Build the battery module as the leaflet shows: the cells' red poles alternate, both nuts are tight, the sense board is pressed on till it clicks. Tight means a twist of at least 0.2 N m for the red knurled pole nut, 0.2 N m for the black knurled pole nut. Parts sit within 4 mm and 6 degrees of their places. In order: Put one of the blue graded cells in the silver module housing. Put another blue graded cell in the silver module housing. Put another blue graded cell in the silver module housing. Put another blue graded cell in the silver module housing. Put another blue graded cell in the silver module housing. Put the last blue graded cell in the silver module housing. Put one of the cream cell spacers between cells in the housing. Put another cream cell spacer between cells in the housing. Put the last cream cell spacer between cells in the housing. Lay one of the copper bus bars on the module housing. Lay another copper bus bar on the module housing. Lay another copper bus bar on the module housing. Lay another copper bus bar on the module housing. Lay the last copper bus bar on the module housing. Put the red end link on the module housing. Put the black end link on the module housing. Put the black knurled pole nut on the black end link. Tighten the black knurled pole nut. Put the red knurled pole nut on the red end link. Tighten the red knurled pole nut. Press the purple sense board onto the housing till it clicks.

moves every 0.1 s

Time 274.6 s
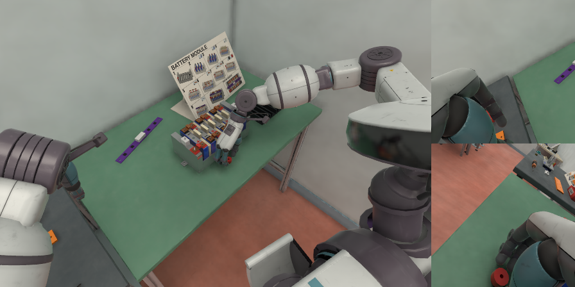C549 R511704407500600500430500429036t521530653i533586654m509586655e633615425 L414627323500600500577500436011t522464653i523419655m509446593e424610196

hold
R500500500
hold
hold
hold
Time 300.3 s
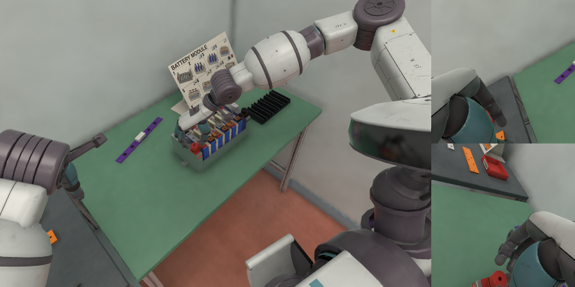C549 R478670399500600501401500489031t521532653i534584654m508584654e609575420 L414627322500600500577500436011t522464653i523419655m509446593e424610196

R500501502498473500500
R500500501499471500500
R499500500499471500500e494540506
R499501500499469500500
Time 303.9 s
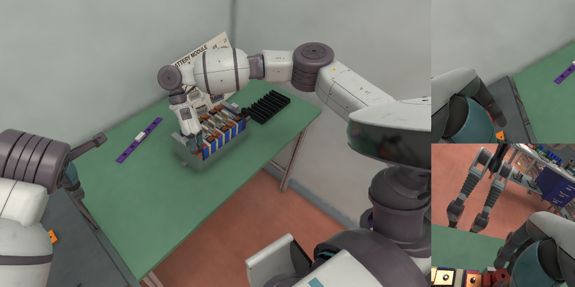C549 R478673400500600502524501403016t521539652i533576654m508576653e573606415 L414627323500600500577500436011t522464653i523419655m509446593e424610196

R501500499499560501500i498489497
R501499499499559501500e563493519
R501500499498557502500
R501500499499552502500e554480511
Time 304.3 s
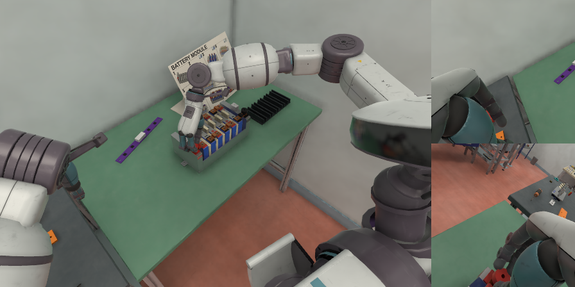C549 R478673399501600501444501417016t520539653i534575654m509576654e596604422 L414627322500600500577500436011t522464653i523419655m509446593e425609196

R501500499499546502500e542472506
R501500499499541502500
R501499499500536502500e518456496
R501500499500529501500
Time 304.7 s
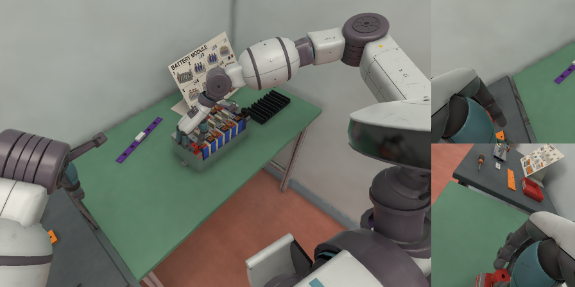C549 R478673399500600500409500459016t520539653i534575654m509576654e608589423 L414626323500600500577500436011t522464653i523419655m509446593e424610196

R501500499500524501500
R501500499500522501500e493454487
R501500499501521500500
R501500499501521500500
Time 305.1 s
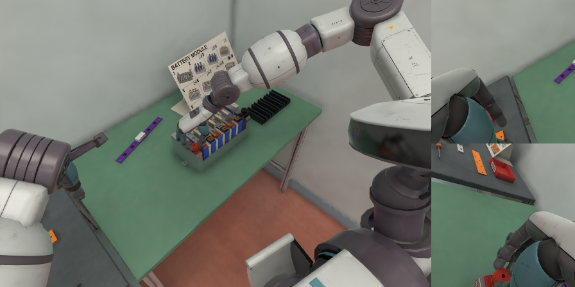C549 R478673399500600500401500490016t520539652i534575654m509576654e605570418 L414627323500600500577500436011t522464653i523419655m509446593e424610196

R502500499500520500500e481454478
R502500499500520499500e490476488
R502500499500520499500e499500500
R501501499501520499500t505520494e506517509
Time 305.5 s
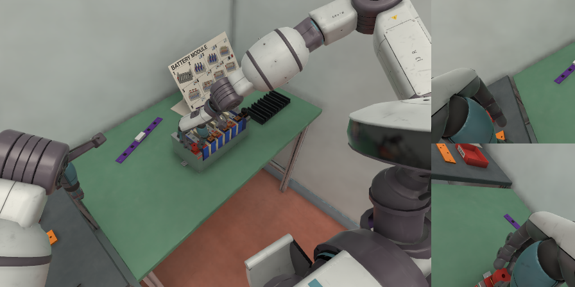C549 R478673399500600499402500519016t519540652i534575654m509577654e601560413 L414627322500600500577500436011t522464653i523419655m509446593e424609196

R501500499501520500500e509527513
R501500499501520500500e506525511
R501500499501526500500
R500501499501536499500e479506498
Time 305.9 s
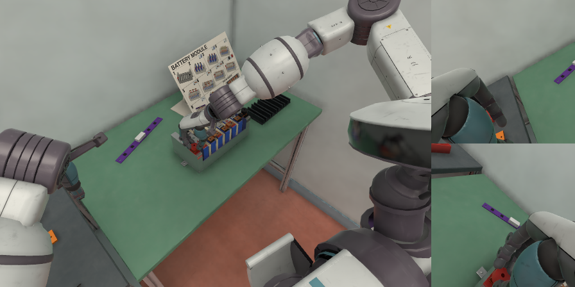C549 R478673399499600500414499551016t521540652i534576655m509577654e602569417 L414627323500600500577500436011t522464653i523419655m509446593e424610196

R500500499500543499500e467498492
R499500499501550499500
R499501500501557499500e445498483
R499501500501561498500e439501479
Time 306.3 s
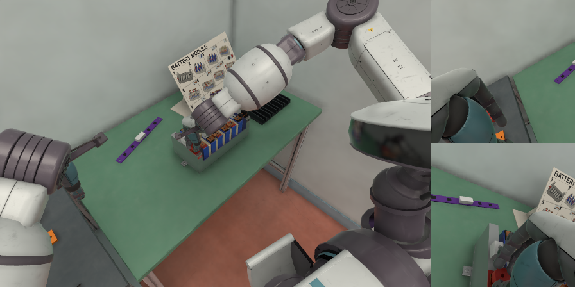C549 R478673399498600499472501596016t522540653i534576655m509576654e586569413 L414627322500600500577500436011t522464653i523419655m509446593e424609196

R499501500501561498500e441506478
R499501501501561497500
R499501501501561497500e451516480
R499501501501560498500e456512479
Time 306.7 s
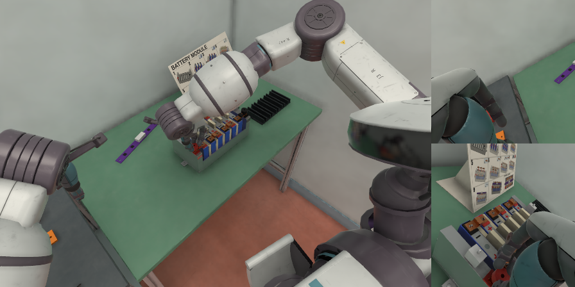C549 R477673399498600499555502583016t522540653i534576655m509576654e566574405 L414627322500600500577500436011t522464653i523419655m509446593e424610196

R499500501501558498500
R499500501500545498500
R500501501500530498500e486512494
R500501500500520499500e481478479
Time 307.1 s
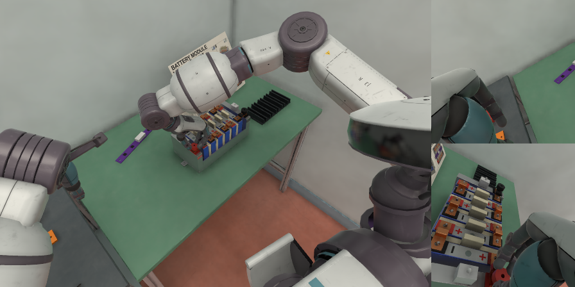C549 R477673399499600500592501540016t521539653i534575654m509576653e556580401 L414627323500600500577500436011t522464653i523419655m509446593e424610196

R501501500500518499500e475455464
R500499500500512499500t502521493m500492497e480463469
R500500501500505499500
R500500501500501500500
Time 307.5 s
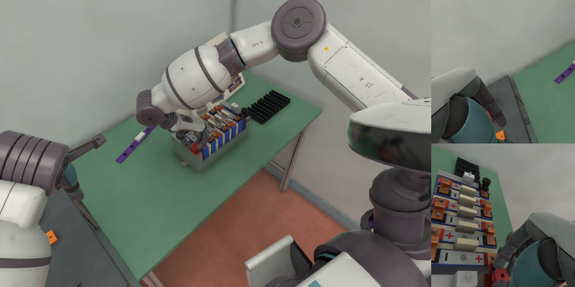C549 R477673399500600500596500526016t521540653i534576655m509576654e549567391 L414627322500600500577500436011t522464653i523419655m509446593e424610196

hold
hold
Rt501518494i498490496m500493497
R500499501t500507498i499496499m500497499
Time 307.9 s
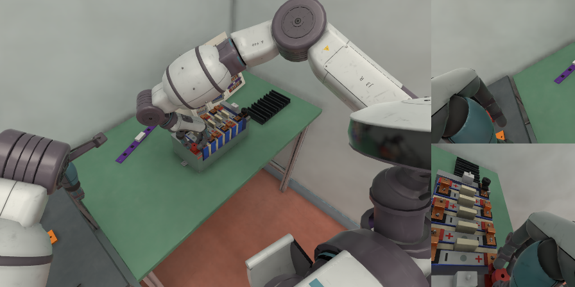C549 R477673399499600500597500526016t521540653i534576654m509576654e549567391 L414627322500600500577500436011t522464653i523419655m509446593e424610196

Rt500499500i500501500m500499500
R501498500500497500500m500501500
R501496500500485500500i500501500e510503510
R500495500500471500500t500500499i500501500m500501500e520513522
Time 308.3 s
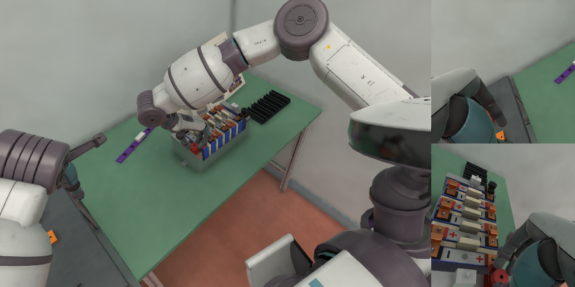C549 R477672399500600500592500539020t521538653i534577655m509578654e550567392 L414627322500600500577500436011t522464653i523419655m509446593e424610196

R500495500500457500500t500498500i500502500m500502500e529515528
R501496500500447501500t500495500i500506500m500506500e532506525
R501496499500442501500e538489520
R501497498500440501500e541482517
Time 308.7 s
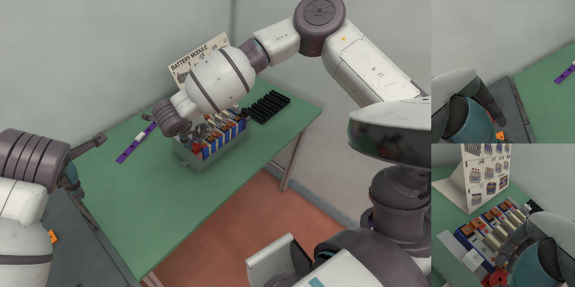C549 R477670399500600500540500592029t521533653i534583655m509583654e563569402 L414627323500600500577500436011t522464653i523419655m509446593e424610196

R502499498500439501500e547483518
R502501499500439501500t500499501e553487520
R502500500499439502500
R503500500499439502500e562501522
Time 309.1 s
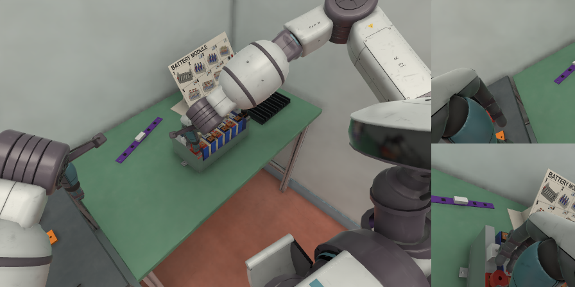C549 R477670399501600500456500590031t521532653i534583655m509584654e583565410 L414627322500600500577500436011t522464653i523419655m509446593e425610196

R503500500499444502500
R502499500499450502500e546504513
R501499500498457502500
R500499501498465501500
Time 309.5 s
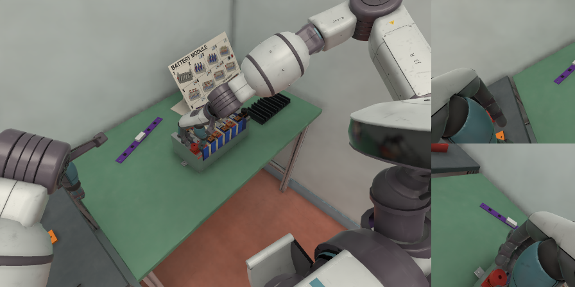C549 R478670399500600501409500542031t521532654i534583655m509584654e601565415 L414627322500600500577500436011t522464653i523419655m509446593e424610196

R500501501499472501500e514498502
R500501501499476501500
R500500501499477501500
R500500501499477501500
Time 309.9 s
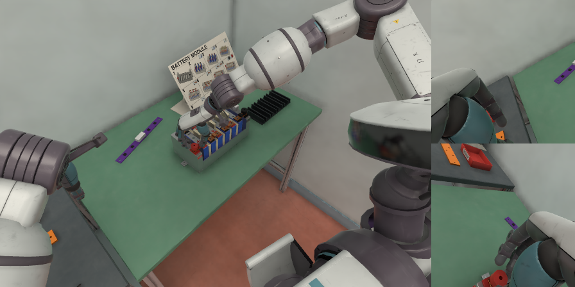C549 R478670399500600501400500507031t521532654i534583655m509584654e605565415 L414627322500600500577500436011t522464653i523419655m509446593e424610196

R499500502499476501500e516536515
R499500501499476500500e519559521
R500501502498476500500e516563519
R500501502499476500500
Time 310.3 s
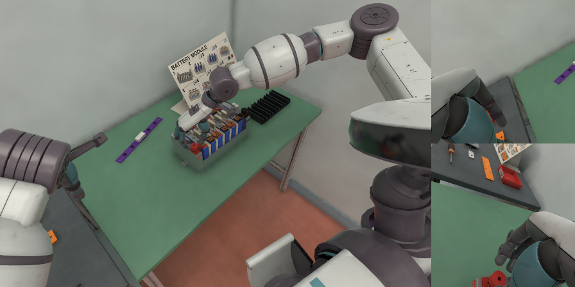C549 R478670399499600501404499473031t521532654i534583655m509584654e610583422 L415627323500600500577500436011t522464653i523419655m509446593e424609196

R500501500499476500500
R499499499499471500500
R499501500499466500500
R499502501500462499500e474533499
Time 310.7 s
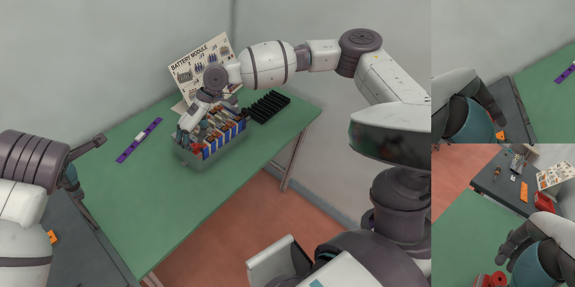C549 R478670399499600501424499435031t521532654i534583655m509584654e608601424 L414627322500600500577500436011t522464653i523419655m509446593e424610196

R499501501500457499500e462524495
R498500500500450499500
R498501499500444499500e441514486
R498501498500441498500
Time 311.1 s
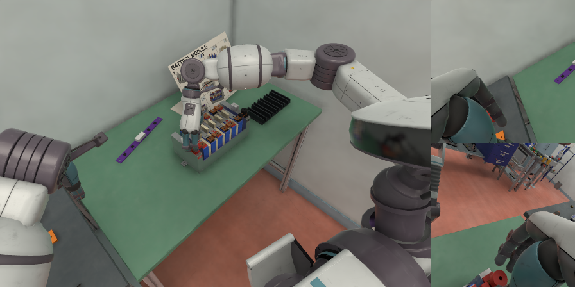C549 R478670400497600500488500401031t521532654i534583655m509584654e591610421 L414627323500600500577500436011t522464653i523419655m509446593e424609196

R497500499501441498500e434493478
R497501499501443498500e439486476
R498500500502443498500
R499502499502441498500e455489476
